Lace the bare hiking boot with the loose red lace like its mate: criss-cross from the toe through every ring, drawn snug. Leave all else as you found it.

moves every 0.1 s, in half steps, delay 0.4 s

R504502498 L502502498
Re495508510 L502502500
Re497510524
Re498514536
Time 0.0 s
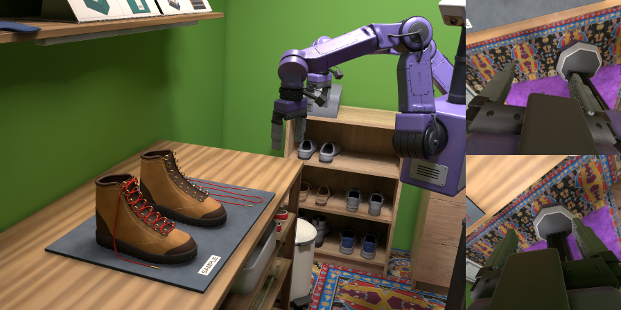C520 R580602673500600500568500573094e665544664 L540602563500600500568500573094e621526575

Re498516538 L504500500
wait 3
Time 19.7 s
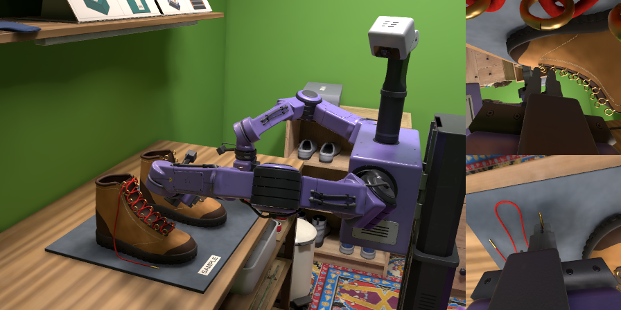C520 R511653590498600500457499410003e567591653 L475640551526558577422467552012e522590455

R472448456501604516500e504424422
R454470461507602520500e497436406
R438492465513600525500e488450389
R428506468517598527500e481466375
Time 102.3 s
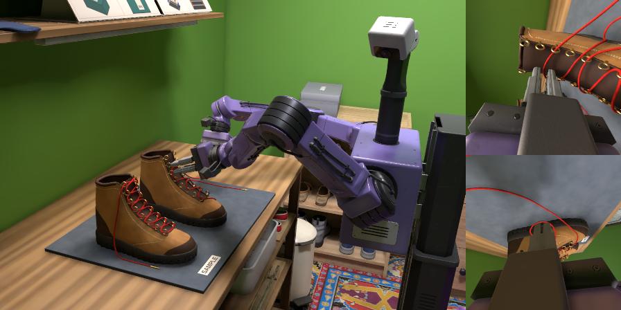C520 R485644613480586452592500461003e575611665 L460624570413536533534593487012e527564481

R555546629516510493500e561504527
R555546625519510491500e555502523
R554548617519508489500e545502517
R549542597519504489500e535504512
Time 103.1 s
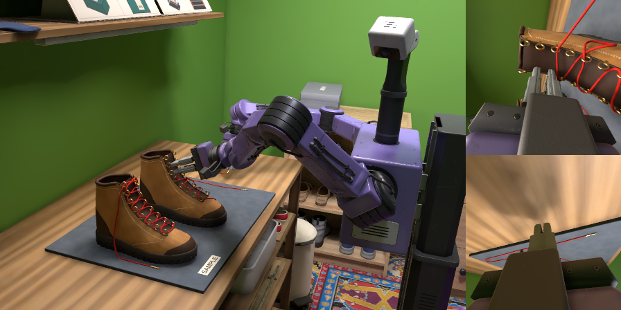C520 R502659656483594470587500450003e595613677 L460624570413536533534593487012e527564481

hold
hold
R495504490508500494527 L512504507497500490500
R489504481517500491500 L521508515493500482500
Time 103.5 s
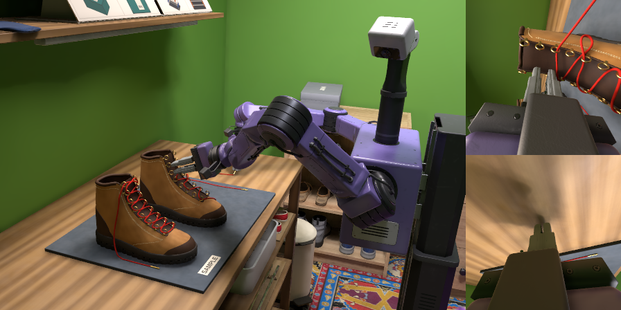C520 R507663666487596477586500449003e599614678 L460624570413537533534593487012e527564481

R482504469527500485500 L527514526490498471500
R480504467529500484500 L524522531488498467500
R482504469529500484500 L520522533488500467500
R485504475523500485500 L516520531489502473500
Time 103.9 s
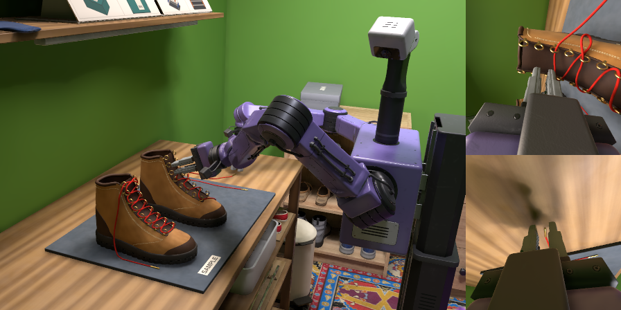C520 R507663665488597479586500449030e598614678 L460625570414539533536592486012e527564481

R491502483515500491500 L511514521493502482500
hold
hold
hold
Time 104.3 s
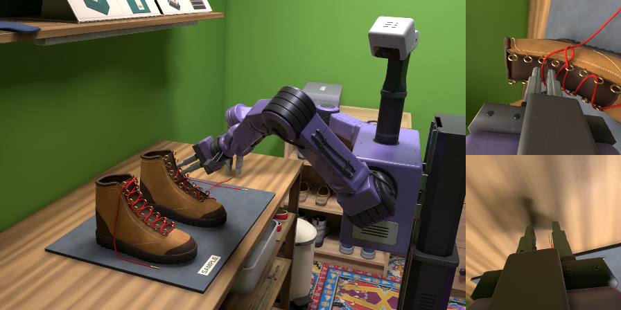C520 R504664660497600495586500450030e590611675 L464627575422556529552583480012e530561487

hold
hold
hold
R493506482500498500492
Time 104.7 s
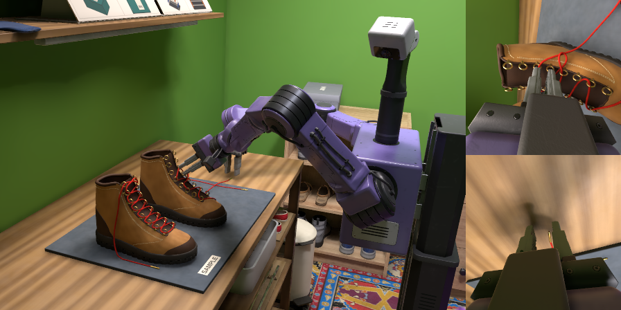C520 R503664658500600500586500449030e586610673 L465629577426561528557579478012e530560489

R488508465e482502491
R481510447502496500500e473500484
R479512443502496500500e471492482
R482516455e477488485 L500504500
R488518471
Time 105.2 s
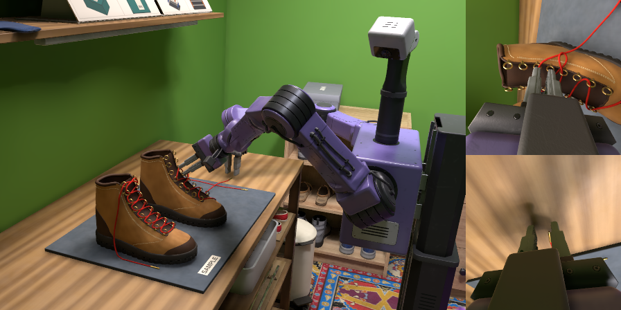C520 R503664658500600499586500450022e586610672 L465629577426561528557579478012e530560489

R495516488
hold
hold
hold
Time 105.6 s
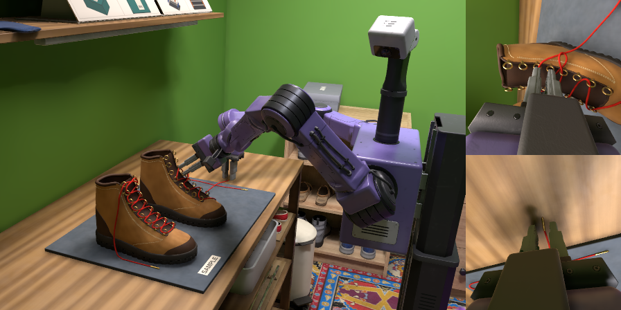C520 R500665649500600500587500452022e581609670 L465629577426561528557579478012e530560489

R500504500500500500478
hold
hold
hold
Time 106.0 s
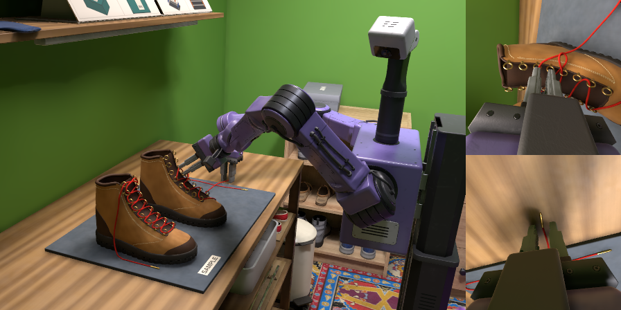C520 R499667648500600500588500452022e580609669 L465629577426561528557579478012e530560489

hold
hold
R502476502500494502500e508474502
R504446504502486504500
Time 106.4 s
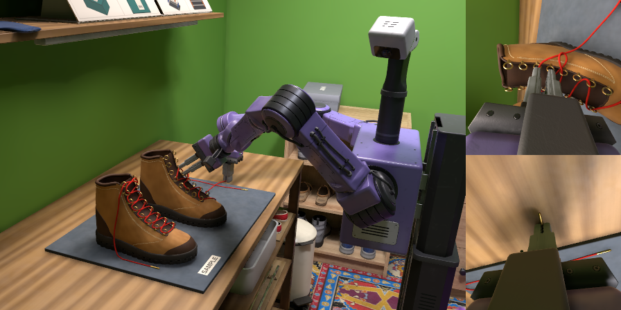C520 R499667648500600500588500452003e580609669 L465629577426561528557580478012e530560489

R509404511505470510500
R517376513509456515500
R523354519515446519500e549452519
R525344517517446523500e555456519
R523340515522460529500e553458515
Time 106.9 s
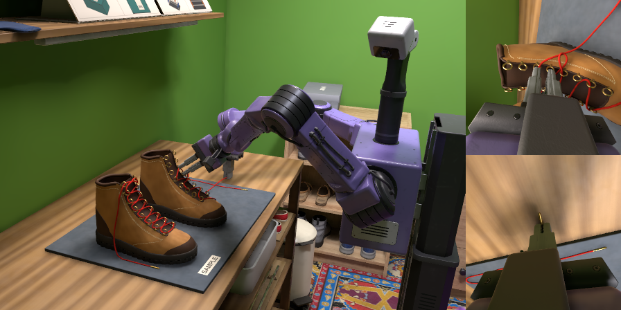C520 R500662648498600501590502456003e581607669 L465629577426561528557579478012e530560489

R521336513526476534500e551454511
R522334509528490538500e548450505
R522334507528496540500e542452500
R522334507528498542500e538454498
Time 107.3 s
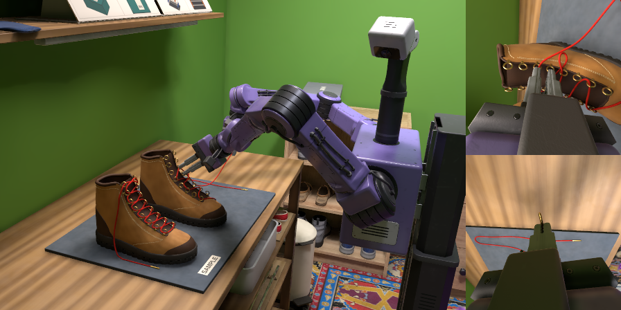C520 R503638651486599506597515484003e589599672 L465629577426561528557579478012e530560489

R520334507528500542500e530456494
R520330507530500542500e527458491
R522332505528500542500e521460489
R522342505528500540500e517462487
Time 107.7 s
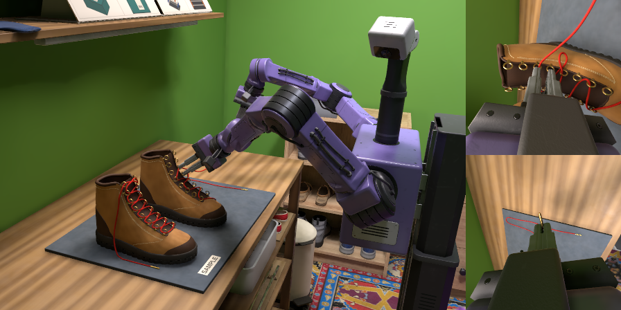C520 R507610653464591520592538495003e597592674 L465629577426561528557579478012e530560489

R520356505524500535500e513466489
R516386505520500529500
R512416503515500521500
R506452500509500513500
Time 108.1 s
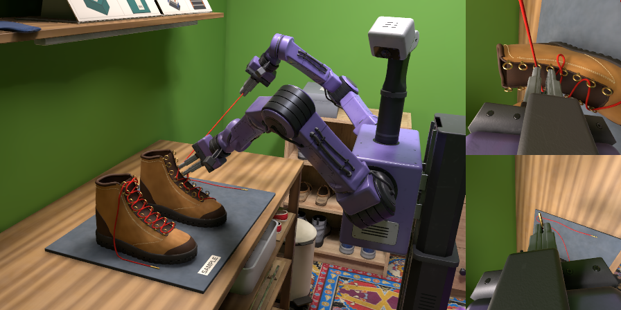C520 R510581654443575533581559504003e602585673 L465629577426561528557579478012e530560489

R502480500504500506500
hold
hold
hold
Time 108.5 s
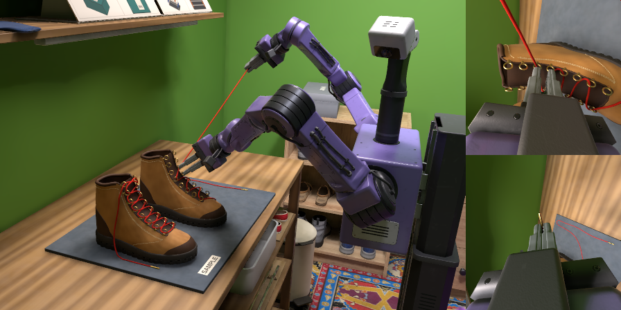C520 R513562655432561541570571511003e604580672 L465629577426561528557580478012e530560489

hold
R502500502
R504498504
R506496508
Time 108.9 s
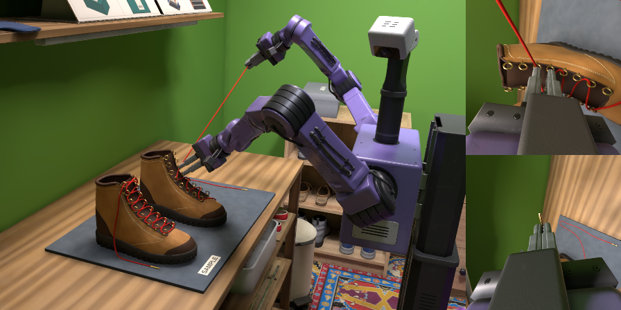C520 R513561654431560541569572511003e605580671 L465629577426561528557579478012e530560490

R508494508
R508494508
R500502500
hold
hold
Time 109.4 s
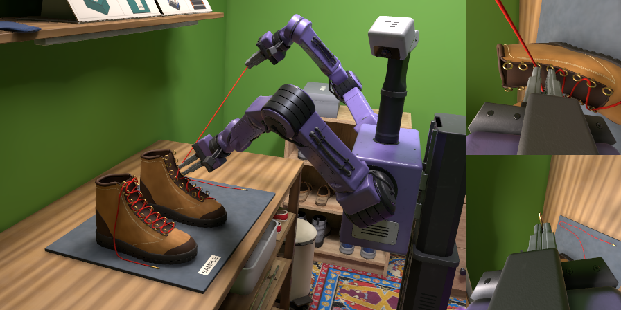C520 R513560655431560541569572511003e605580672 L465629577426561528557579478012e530560489

hold
hold
hold
hold
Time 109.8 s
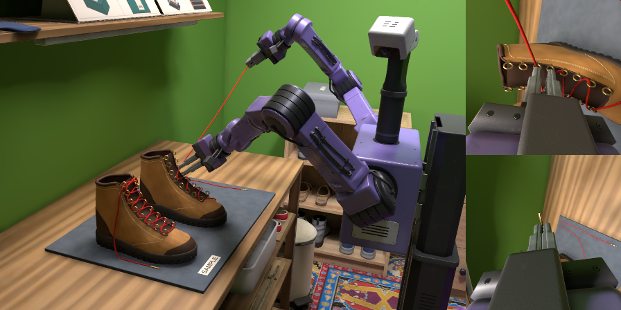C520 R513560655431560541569572511003e605580672 L465629577426561528557579478012e530560489

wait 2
R504500502
R506496504
R508494508
R508492508
R507492510
R500502500
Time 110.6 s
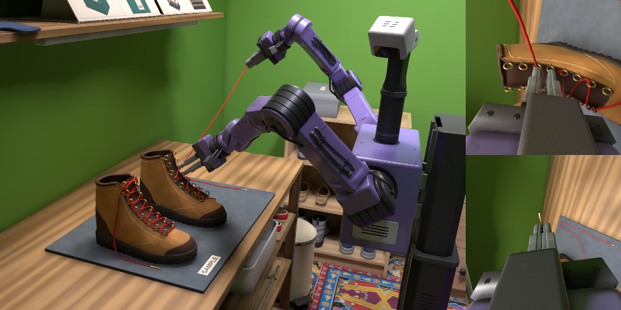C520 R513560656431560541569572511003e605580672 L465629577426561528557579478012e530560489

hold
hold
hold
hold
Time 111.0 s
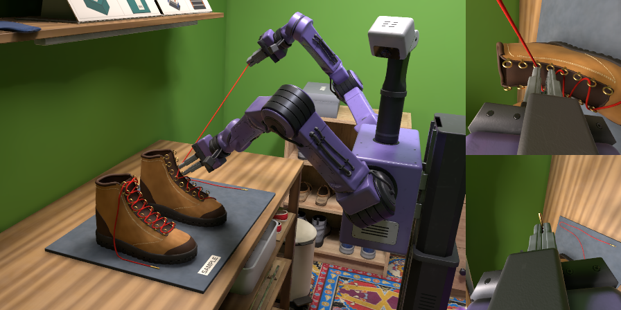C520 R514559657431560541569572511003e606579672 L465629577426561528557579478012e530560489

hold
R487520485505490490500 L521490487502498498500
R472542468509478480500 L537478474506492492500
R451570447514462465500 L536474458519472475500
R438588432519450455500e437502480 L521480451535450454500e518490459
R426602422521442447500e417504471 L503488448548432437500e504502458
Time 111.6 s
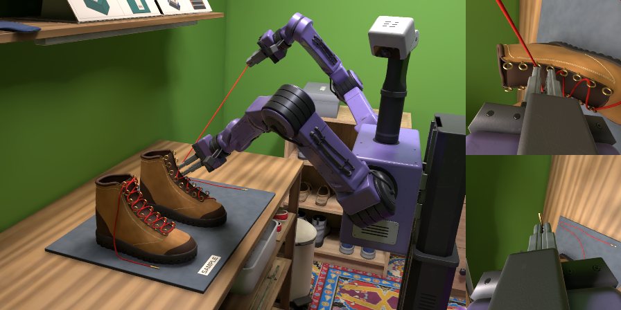C520 R514559656431560541569572511003e606579672 L465629577426561528557579478012e530560489

R420614417523436443500e406508463 L495494450554424429500e496512458
R419616413523434441500e398508452 L493494450554422427500e492516458
R423614414525432441500e395512442 L495494452554422427500e490520457
R433598416533428452500e403516441 L495490452554422429500e490522455
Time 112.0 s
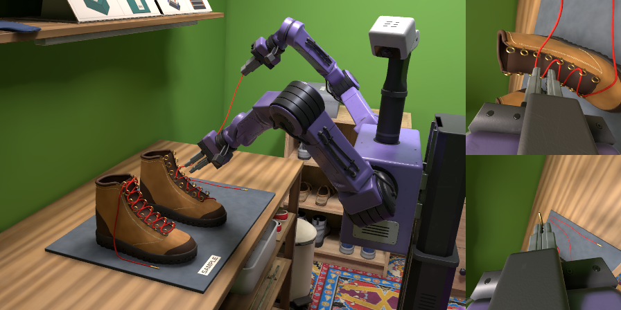C520 R508568649435568534576559528003e600579670 L470625572429566525567574493012e533557484

R444580421542422462500e419522447 L494490456554422429500e491524453
R456556425549414477500e438528461 L494488458554422429500e493526452
R466540428555408487500e452532471 L496486462556424429500e493530450
R470532430554406493500e459536478 L489488473562430429500e487542445
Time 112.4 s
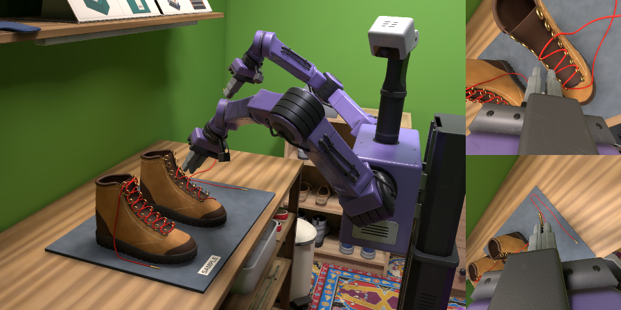C520 R494586635451584523573526563003e584581663 L469623563450584522582536545012e532560477

R472532430556406493500e463538480 L479492487570436432500e483556439
R470532430556406493500e465538478 L466498506580444436500e475574437
R470532428556406493500e465540476 L455500518587450441500
R470530428556406493500e467542476 L451500523591454447500
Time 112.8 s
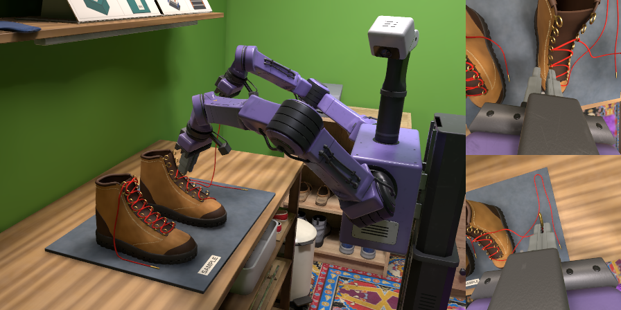C520 R486598623455586523537494593003e572586656 L468621556475591534557486581012e531564469

R472532426556410495500e467542474 L451498523589458453500
R468542418560426501500e464534462 L455498518574464460500
R465552408563450512500e459526446 L465498510558470469500
R461566400565482526500e450514419 L478500505535482482500
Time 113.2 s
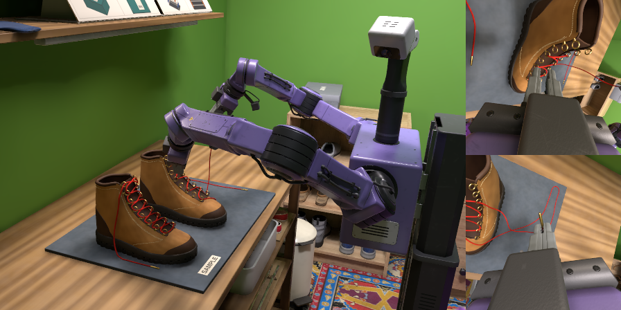C520 R481603611446581523484463592003e566593652 L464620556490576565513436576012e527575459

R462572396562510537500e444508389 L490500501
R459570404554522541500e447506373
R456560421544524538500e457510373
R455544451529516528500e471512402
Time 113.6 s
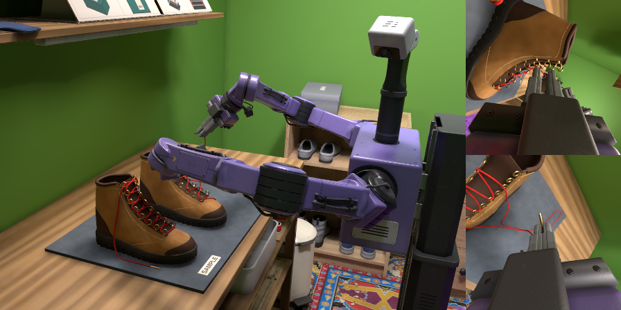C520 R476609598436573523449437559003e560599646 L456619559488543590480411540012e524590452

R457528478e485512441 L502502502500500500500
R470514496
hold
R496504504
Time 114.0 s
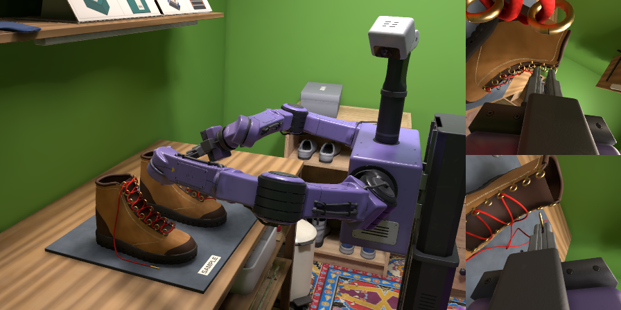C520 R469620581426547548468413536003e551602627 L455619559486536592475409532012e523593451

hold
hold
R500502502
hold
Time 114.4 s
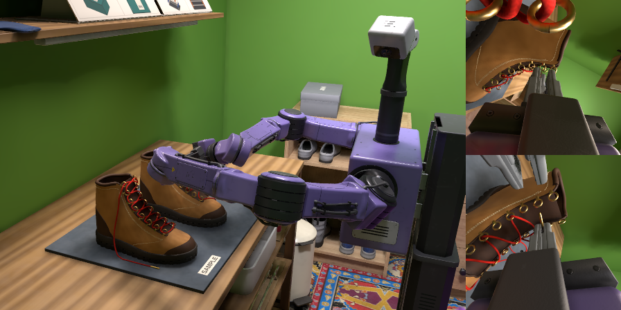C520 R463623578425539554475408532003e549604620 L455619559486536592475409532012e523592451

hold
R496502500500504500500 L500504504
R492504500502506498500 L500506508
R490504497 L499508514
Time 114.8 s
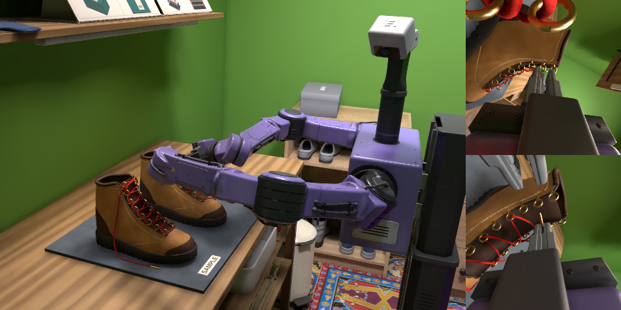C520 R463624578425539553475409532003e549604620 L455619559486536592475409532012e523592451

R492504496 L499508518
R492502494500498502500 L499510522
R492500492498494504500 L499510526500498502500
R491500489496488506500 L496512528
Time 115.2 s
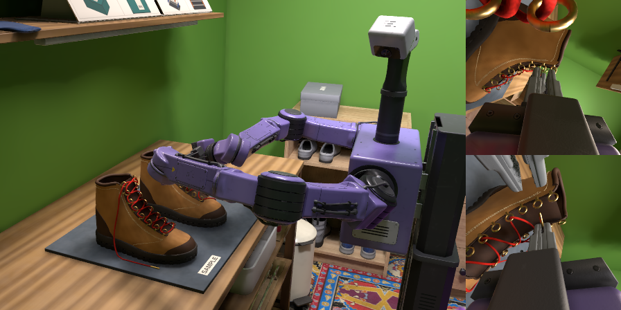C520 R462624578426539555475409532003e549604619 L455619559486536592475409532012e523592451

R489500487496482506500 L497512526
R487502487494478506500 L497512524
R487502489494478508500 L497510520
R490500491494482506500 L497508516500498500500
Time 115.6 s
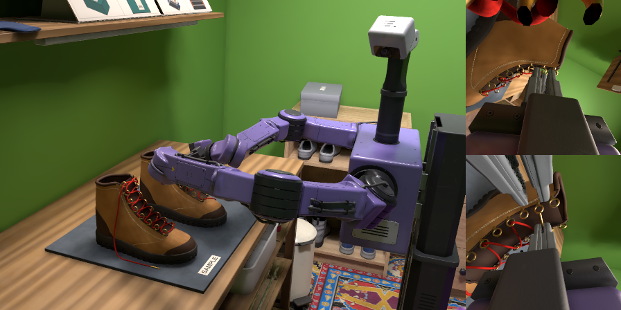C520 R461624577426539555475408532003e549603617 L455620563486536592475409532012e522592453

R494500494496486506500 L499506512
hold
hold
hold
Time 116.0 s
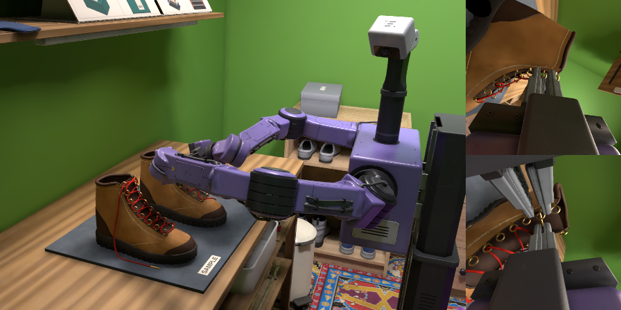C520 R459624575419538545475408532003e549603620 L454622567485536592475408532012e520592456

L500502502
hold
R500502500
hold
